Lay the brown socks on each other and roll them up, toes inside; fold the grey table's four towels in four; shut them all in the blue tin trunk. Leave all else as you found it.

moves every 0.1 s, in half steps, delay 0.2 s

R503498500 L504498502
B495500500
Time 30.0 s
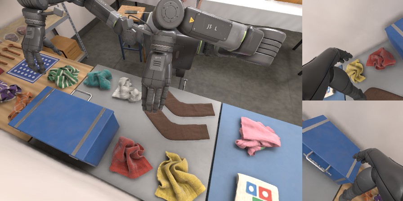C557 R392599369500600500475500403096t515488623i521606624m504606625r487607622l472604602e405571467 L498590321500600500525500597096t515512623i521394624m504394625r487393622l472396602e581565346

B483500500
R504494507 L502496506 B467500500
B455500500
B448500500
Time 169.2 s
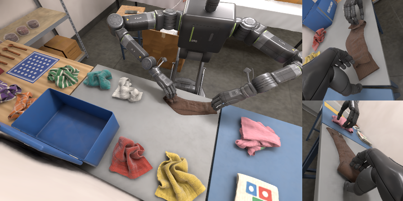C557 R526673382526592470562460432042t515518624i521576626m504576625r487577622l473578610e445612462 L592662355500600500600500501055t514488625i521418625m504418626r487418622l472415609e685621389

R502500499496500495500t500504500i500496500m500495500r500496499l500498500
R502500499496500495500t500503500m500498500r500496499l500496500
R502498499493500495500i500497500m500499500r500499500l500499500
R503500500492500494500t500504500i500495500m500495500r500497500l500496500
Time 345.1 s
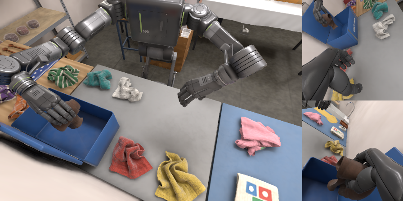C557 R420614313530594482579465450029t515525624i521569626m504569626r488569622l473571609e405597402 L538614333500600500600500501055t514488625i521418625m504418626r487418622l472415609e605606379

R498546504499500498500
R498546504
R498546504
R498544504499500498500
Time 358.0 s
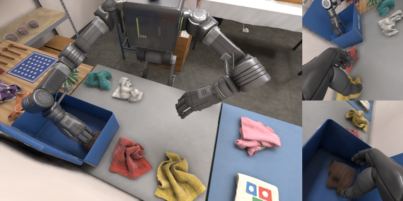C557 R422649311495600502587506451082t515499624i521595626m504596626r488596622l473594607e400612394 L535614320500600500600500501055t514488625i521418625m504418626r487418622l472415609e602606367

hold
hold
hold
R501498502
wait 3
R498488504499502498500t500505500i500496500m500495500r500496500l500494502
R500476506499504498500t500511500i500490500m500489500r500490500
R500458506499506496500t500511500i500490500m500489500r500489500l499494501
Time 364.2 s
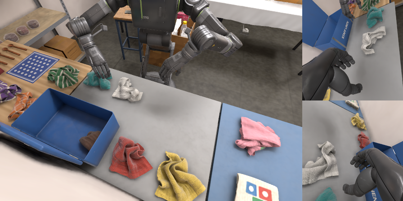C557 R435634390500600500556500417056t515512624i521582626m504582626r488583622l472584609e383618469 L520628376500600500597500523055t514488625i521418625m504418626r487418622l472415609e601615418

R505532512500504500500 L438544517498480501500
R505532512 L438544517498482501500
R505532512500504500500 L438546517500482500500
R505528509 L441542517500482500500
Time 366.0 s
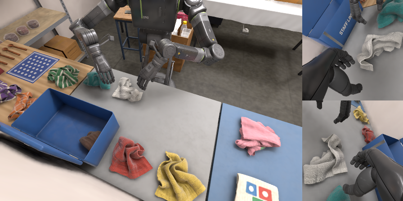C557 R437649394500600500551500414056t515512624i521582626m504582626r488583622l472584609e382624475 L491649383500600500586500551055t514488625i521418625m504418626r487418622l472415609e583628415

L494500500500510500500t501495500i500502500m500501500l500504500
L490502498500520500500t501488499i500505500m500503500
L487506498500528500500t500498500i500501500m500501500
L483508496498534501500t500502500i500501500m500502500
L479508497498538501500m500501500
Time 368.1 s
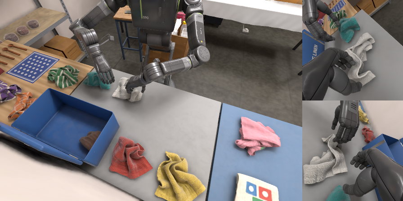C557 R437649394500600500551500414056t515512624i521582626m504582626r488583622l472584609e382624475 L477662379500600500594500467048t515485624i521422625m504422626r488421622l472419609e562627410

L500516500
L500508500
L501502502
hold
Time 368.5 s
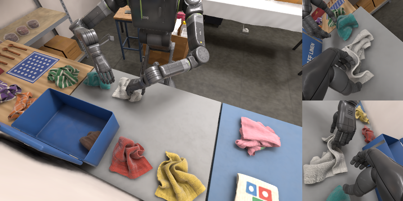C557 R437650394500600500551500414056t515512624i521582626m504582626r488583622l472584609e382625475 L477667379500600500594500467048t515485624i521422625m504422626r488421622l472419609e562628410

hold
hold
Lt500498500i500501500m500501500r500506500l500504500
L503498500t500492499i500504499m500503499r500507500l500506500
Lt500498500i500501500m500501500r500504500l500503500
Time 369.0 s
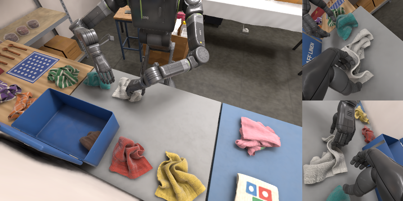C557 R437649394500600500551500414056t515512624i521582626m504582626r488583622l472584609e382625475 L477667379500600500594500467047t515484624i521422625m504422626r488422622l472421609e562628410

Lt500493499i500504499m500503499r500503500l500504500
Lt500500501i500502500m500502500r500499500l500500499
Lt500498500i500501500m500501500r500502500l500502500
L503498500t500494499i500503500m500502500r500503500l500502500
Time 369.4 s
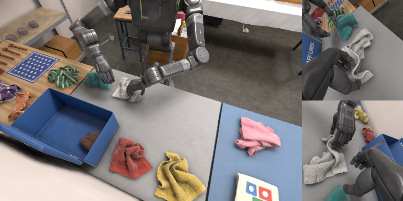C557 R437649394500600500551500414056t515512624i521582626m504582626r488583622l472584609e382625475 L477667379500600500594500467038t515478624i521426625m504425625r488427622l472426609e562628410

Lt500499500i500503500m500504500r500501500l500501500
L504498502t500495499m500501500r500502500l500502500
Lt501489498i500505500m500503500r500502500l500502500
Lt501485497i500506499m500503499r500503500l500503500
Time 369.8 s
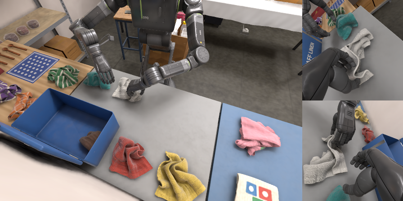C557 R437649394500600500551500414056t515512624i521582626m504582626r488583622l472584609e382625475 L477667379500600500594500467032t515475624i521429625m504428625r488429622l472427609e562628410

Lt501491498r500503500l500503500
Lt500495499i500504500m500504500r500504500l500504500
L503498500t500500501i500502500
Lt500495499i500504499m500504500r500503500l500503500
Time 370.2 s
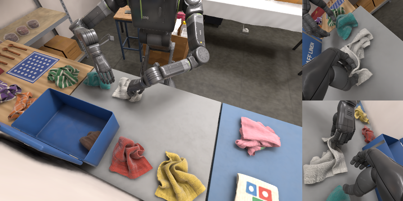C557 R437649394500600500551500414056t515512624i521582626m504582626r488583622l472584609e382625475 L477667379500600500594500467015t516463621i521434624m504431624r488433622l472431609e562628410

Lt500495499i500504499m500503499r500503500l500503500
L504498502t500494498i500504499m500503499r500503500
Lt500495498i500504499m500503499l501502500
L504498502t500496499m500502500r500502500l501502500
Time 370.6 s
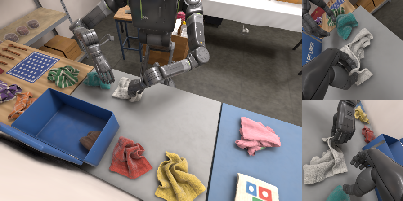C557 R437649394500600500551500414056t515512624i521582626m504582626r488583622l472584609e382625475 L477667379500600500594500467006t516458621i521438624m504436624r488437622l472435609e562628410

Lt500498500i499503500
L503498500t501494498i499505499m500502500
Lt501492497i499507498m500503499r500501500l500501500
L503498500i500507498r500502500l500502500
Lt501492497
Lm500502500
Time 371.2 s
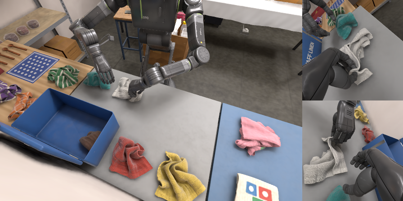C557 R437649394500600500551500414056t515512624i521582626m504582626r488583622l472584609e382625475 L478668379500600500594500467003t516457621i520439624m504439624r488440622l473438609e563628410

L504496502t501491497i500507498m500503500
Ll500501500
L503498500i500508498r500501500
Lt501491496m500503499l500501500
L501498502t501490496i499509498r500501500l500501500
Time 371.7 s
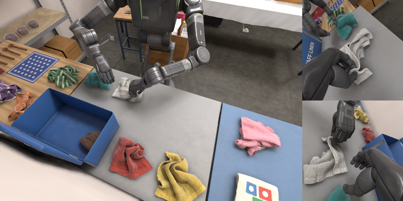C557 R437649394500600500551500414056t515512624i521582626m504582626r488583622l472584609e382625475 L478667378500600500594500467002t516457621i521439625m504439624r488441622l473440609e563628410

Lm500504499r500501500
Li499509497r500501500l500501500
Lt501489496r500502500l500501500
Li500509497m500504499l500501500
hold
Rt500498500i500502500m500502500r500502500l501501500 Lt501488495l500501500
R501496502500502497500 L503492500i499510497
R501494502502504496500l500501500 L503486500500498500500
R501492502503506495500l500502500 L503476500500496500500
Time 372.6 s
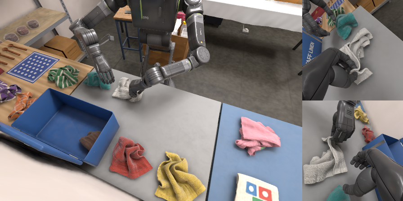C557 R437649394500600500551500414058t515511624i521583626m504583626r488584622l472585609e382625475 L478667378500600500594500467002t516457622i521440625m504440625r488444622l473442609e563628410

R501488502503508492500 L504470499500496500500r500501500
R501488502504510489500 L504462499498496501500m500504498
R498488501505510488500 L504460499500494500500
R500488500506510489500 L504460499500494500500
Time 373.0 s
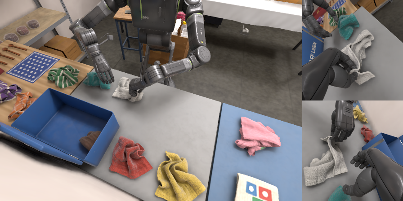C557 R437648394504600502548500412059t515510624i521584626m504584625r488585622l472587609e382625475 L478664378500600500595500469002t515457622i520440625m504440625r488444622l473442609e563627410

R500486500506510489500 L505460496500494500500
R501486502505512488500 L505458496
R501486502504512486500 L506456498500496500500
R504486499503514485500 L509454498500496500500
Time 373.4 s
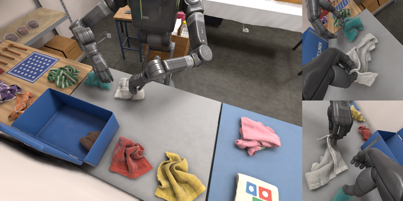C557 R437646394512599505542500409059t515510624i521584626m504584625r488585622l473587609e382624475 L479656377500600500596500473002t515457622i520440625m503441625r488445622l473442609e564624408

R509486498501516483500 L509450495500496500500
R513486497500520479500 L512446492
R516484497498522476500 L513442491
R516484497498522476500 L515442490
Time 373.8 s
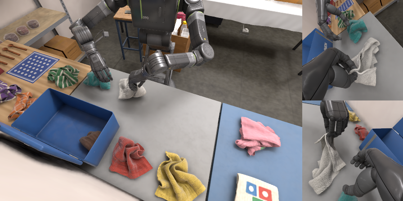C557 R438643393525597505531497405059t515510624i521584626m504584625r488585622l473587609e381626477 L480646376500600500597500475002t515457622i520440625m503441625r488445622l473442609e565619406

R517484496496524477500 L515442490
R517486496496524477500 L515442490
R517484496496522474500 L515442490e502462490
R517484496496522474500 L515440490
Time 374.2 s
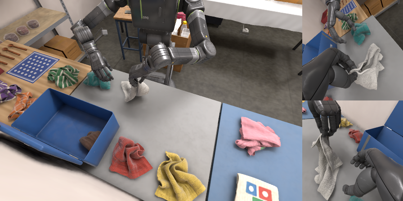C557 R441641392540592499516492402059t515510624i521584626m504584625r488585622l473587609e382628480 L483636374500600500597500475002t515457622i520440625m503441625r488445622l473442609e565615405

R519486497498524476500 L516442491
R519486497498524476500 L516440491
R519484497496522474500 L515442490
R519486497496522474500 L515440490
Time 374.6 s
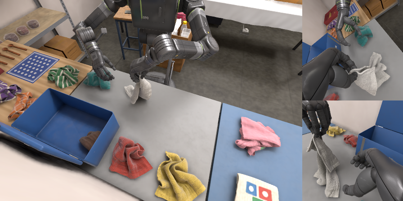C557 R445638391554583490498489401059t515510624i521584626m504584625r488585622l473587609e382632483 L485624372500600500597500475002t515457622i520440625m503441625r488445622l473442609e565607403

R519486497498524476500 L515442490
R520486499496524477500e516524510 L515442490
R520486496495524475500 L515442490
R519486497496522474500 L516440491
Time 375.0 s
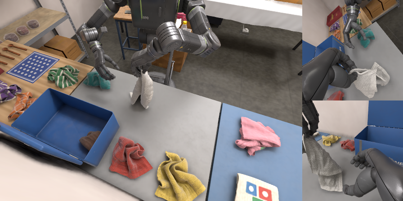C557 R450634389567571477477489403059t515510624i521584626m504584625r488585622l473587609e386638486 L489611369500600500597500475002t515457622i520440625m503441625r488445622l473442609e564599402

R521488497498522476500 L516440491
R521486497498522476500 L515440490
R521488497498524476500 L515442490
R517486498496522477500 L513446491
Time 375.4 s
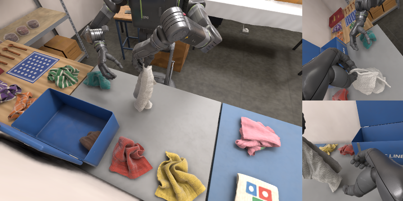C557 R453632388573559465463492408059t515510624i521584626m504584625r488585622l473587609e390643487 L491601367500600500597500475002t515457622i520440625m503441625r488445622l473442609e562593401

R517488498497520479500 L512450492
R514490498497516484500 L510460497
R510492499499510490500 L506472498
R506496500499504496500 L504486499
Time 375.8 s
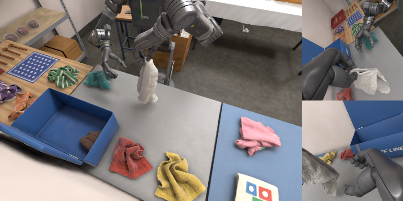C557 R457629387575545452447499415059t515510624i521584626m504584625r488585622l473587609e400653487 L494589365500600500597500475002t515457622i520440625m503441625r488445622l473442609e559583402

R501498502499502498500
hold
hold
hold
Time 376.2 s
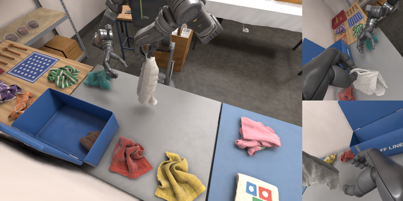C557 R458629386575542449444500417059t515510624i521584626m504584625r488585622l473587609e402654487 L494587364500600500597500475002t515457622i520440625m503441625r488445622l473442609e559582402

hold
hold
hold
hold
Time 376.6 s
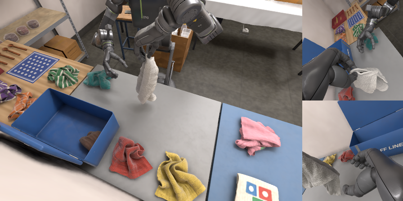C557 R458628386575542449444500417059t515510624i521584626m504584625r488585622l473587609e402654487 L494587364500600500597500475002t515457622i520440625m503441625r488445622l473442609e559582402

hold
hold
hold
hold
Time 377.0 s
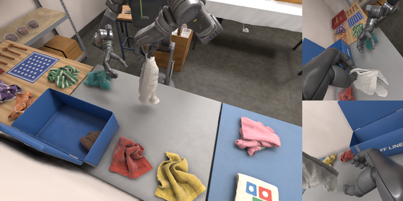C557 R458629386575542449444500417059t515510624i521584626m504584625r488585622l473587609e402654487 L494587364500600500597500475002t515457622i520440625m503441625r488445622l473442609e559582402

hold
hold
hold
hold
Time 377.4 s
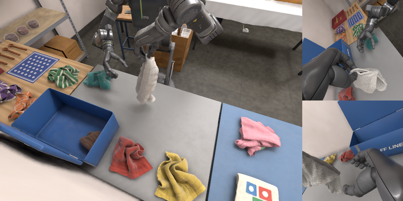C557 R458628386575542449444500417059t515510624i521584626m504584625r488585622l473587609e402654487 L494587364500600500597500475002t515457622i520440625m503441625r488445622l473442609e559582402

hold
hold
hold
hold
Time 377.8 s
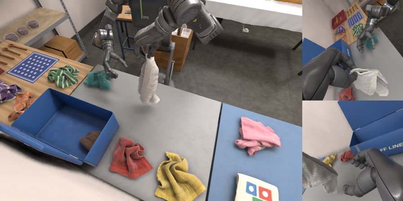C557 R458629386575542449444500417059t515510624i521584626m504584625r488585622l473587609e402654487 L494587364500600500597500475002t515457622i520440625m503441625r488445622l473442609e559582402

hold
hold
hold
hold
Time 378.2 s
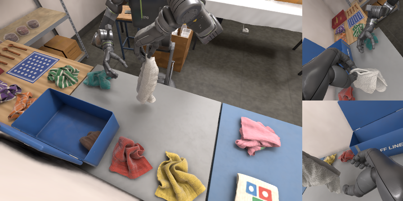C557 R458629386575542449444500417059t515510624i521584626m504584625r488585622l473587609e402654487 L494587364500600500597500475002t515457622i520440625m503441625r488445622l473442609e559582402

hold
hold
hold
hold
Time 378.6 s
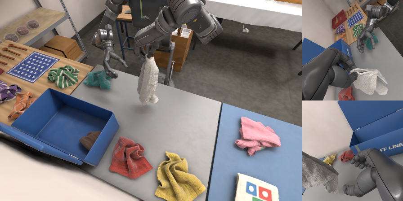C557 R458629386575542449444500417059t515510624i521584626m504584625r488585622l473587609e402654487 L494587364500600500597500475002t515457622i520440625m503441625r488445622l473442609e559582402

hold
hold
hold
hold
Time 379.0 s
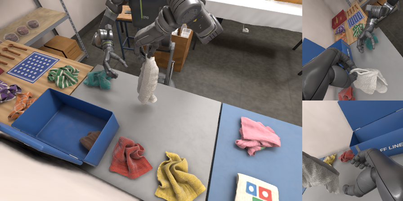C557 R458629386575542449444500417059t515510624i521584626m504584625r488585622l473587609e402654487 L494587364500600500597500475002t515457622i520440625m503441625r488445622l473442609e559582402

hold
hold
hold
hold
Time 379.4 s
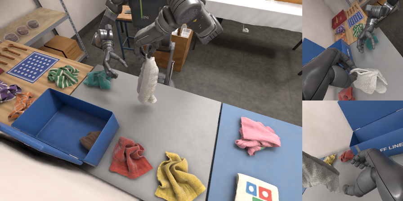C557 R458629386575542449444500417059t515510624i521584626m504584625r488585622l473587609e402654487 L494587364500600500597500475002t515457622i520440625m503441625r488445622l473442609e559582402

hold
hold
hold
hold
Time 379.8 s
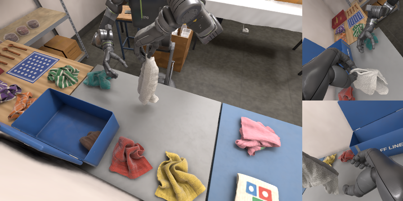C557 R458629386575542449444500417059t515510624i521584626m504584625r488585622l473587609e402654487 L494587364500600500597500475002t515457622i520440625m503441625r488445622l473442609e559582402

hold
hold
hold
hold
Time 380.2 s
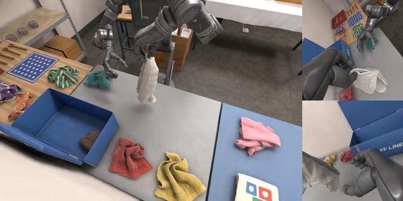C557 R458629386575542449444500417059t515510624i521584626m504584625r488585622l473587609e402654487 L494587364500600500597500475002t515457622i520440625m503441625r488445622l473442609e559582402

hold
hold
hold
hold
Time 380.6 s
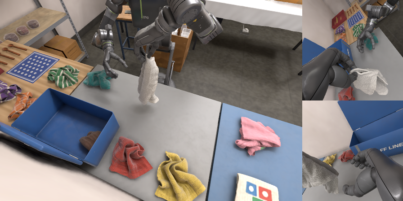C557 R458629386575542449444500417059t515510624i521584626m504584625r488585622l473587609e402654487 L494587364500600500597500475002t515457622i520440625m503441625r488445622l473442609e559582402

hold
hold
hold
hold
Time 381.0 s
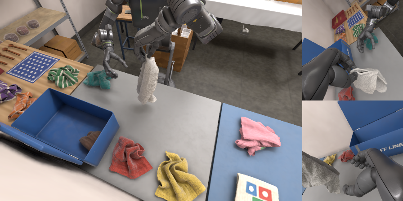C557 R458629386575542449444500417059t515510624i521584626m504584625r488585622l473587609e402654487 L494587364500600500597500475002t515457622i520440625m503441625r488445622l473442609e559582402

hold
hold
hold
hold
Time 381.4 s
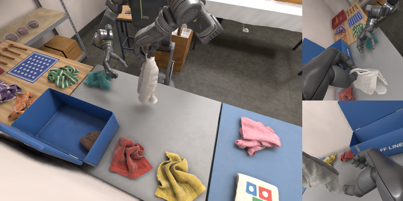C557 R458629386575542449444500417059t515510624i521584626m504584625r488585622l473587609e402654487 L494587364500600500597500475002t515457622i520440625m503441625r488445622l473442609e559582402

R503496500 L501496502500498500500
L501496502500494500500
R504496502500502500500 L501498502500488500500
L500498500498482501500
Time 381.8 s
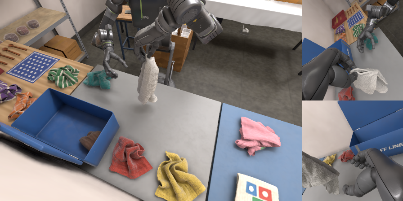C557 R458628386575542449444500417059t515510624i521584626m504584625r488585622l473587609e402654487 L494587364500600500597500476002t515457622i520440625m503441625r488445622l473442609e559582402

R504496502499504498500 L500498500498478501500
R503496500499504498500 L499498498500472500500
R503494500499504498500 L499498498500468500500e521502500
R503494500499504498500 L499496498500464500500
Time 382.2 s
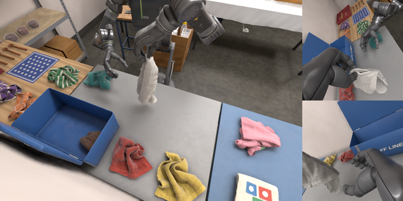C557 R458628386574541447442500419059t515510624i521584626m504584625r488585622l473587609e404655486 L494587364500600500599500489002t515457622i520440625m503441625r488445622l473442609e562584402

R504492502499506498500 L499496498500462500500
R506494500499506498500 L499498498500462500500
R504494499499506498500 L499498498498462501500
R504494499499506498500 L497498497498462501500
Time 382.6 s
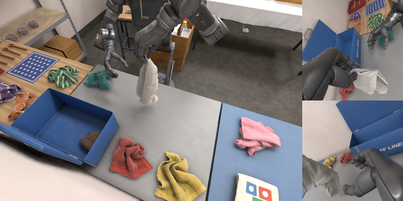C557 R459627386573540445440500420059t515510624i521584626m504584625r488585622l473587609e405656486 L494587363500600500599500512002t515457622i520440625m503440625r488445622l473442609e566584402

R504494502499506498500 L497498497500462500500
R504494502499504498500 L499498498500462500500
R503494500499504498500 L499496498500462500500l500501500
R504494499499506498500 L496496498500462500500
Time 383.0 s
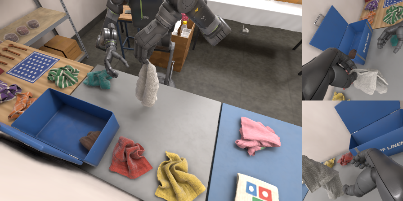C557 R459626385571539441436500423059t515510624i521584626m504584625r488585622l473587609e408658485 L493587362500600500593500538002t514457622i520440625m503440625r488445622l473442609e568585402

R504494499499506498500 L496498498500462500500
R506494498499504498500 L497498500500464500500e501488502
R506492498499504498500 L499498498499464498500
R507492496499506498500 L497496497499462498500
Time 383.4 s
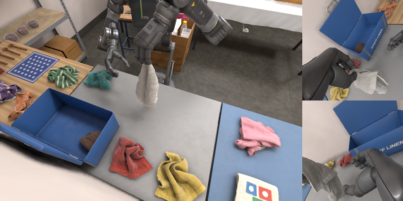C557 R460625385569538438433500425059t515510624i521584626m504584625r488585622l473587609e411659484 L492587361500600500577500564002t514457622i520440625m503440625r488445622l472443609e569583402

R506494495499506498500 L497498497500462500500
R506492495 L497496497498462501500
R508492493498504501500 L499498498500462500500
R509492495497506500500 L497498500500462500500
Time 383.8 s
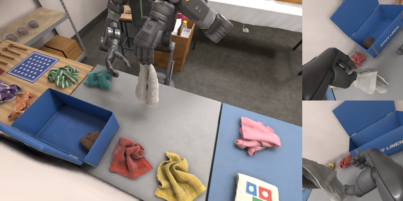C557 R461624383567537436431500428059t515510624i521584626m504584625r488585622l473587609e414660482 L492587360500600500561500580002t514457622i520440625m503440625r488445622l472443609e568581403

R509492495 L497498500500462500500
R509492495499504498500 L497496500499462498500
R508492493499504498500e510500484 L497496497499462498500
R509492495499506498500e510500484 L497498497500462500500e477482501
